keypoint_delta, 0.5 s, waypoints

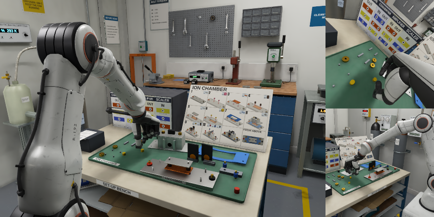R -106 452 981, 0 100 1, 27 -1 96, 10, tips 25 44 155, 25 89 156, 8 61 105, -14 57 94, -30 55 85. Base. Camera 491, -1 27 96, 100 3 0

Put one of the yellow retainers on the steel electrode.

R495536507500501500499501500t500499500i500500500m500500500r499500500l500500500
